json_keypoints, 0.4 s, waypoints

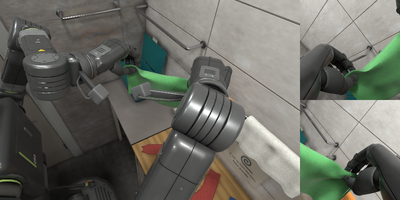R 568 -220 1467, 37 37 -85, 60 60 52, 2, tips 14 42 122, 21 59 125, 4 58 125, -12 51 121, -28 55 109. L 451 -80 1466, 56 26 -79, -72 -33 -61, 1, tips 18 -42 123, 21 -59 125, 4 -56 124, -13 -53 122, -28 -55 109. Base. Camera 318 -456 1755, 30 61 -73, 90 -44 0
{"right": {"points": [523.2, -264.3, 1568.7, 561.3, -226.4, 1460.9, 574.4, -213.4, 1472.2], "thumb": [13.9, 41.5, 122.5], "index": [20.6, 58.7, 124.9], "middle": [4.1, 57.7, 125.3], "ring": [-12.0, 51.3, 121.1], "little": [-27.6, 54.8, 109.4]}, "left": {"points": [384.4, -110.9, 1560.1, 443.8, -83.2, 1459.1, 458.8, -76.3, 1472.0], "thumb": [17.5, -41.9, 122.7], "index": [20.7, -59.3, 125.3], "middle": [3.8, -56.4, 123.9], "ring": [-12.8, -52.8, 122.0], "little": [-27.6, -54.7, 109.3]}, "base": [0.0, 0.0, 0.000]}

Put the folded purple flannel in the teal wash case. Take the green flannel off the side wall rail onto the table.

{"right": {"points": [522.5, -264.4, 1568.9, 561.2, -226.1, 1461.4, 573.3, -214.1, 1471.9], "thumb": [17.2, 55.2, 117.3], "index": [20.1, 48.7, 121.2], "middle": [4.4, 51.8, 122.9], "ring": [-12.0, 52.0, 121.1], "little": [-27.5, 55.3, 109.4]}, "left": {"points": [383.7, -110.9, 1560.3, 443.5, -83.0, 1459.6, 457.8, -76.5, 1471.9], "thumb": [17.1, -55.5, 117.5], "index": [20.2, -47.9, 121.2], "middle": [4.3, -53.6, 123.0], "ring": [-12.8, -53.2, 122.0]}, "base": [44.6, 0.1, 0.002]}
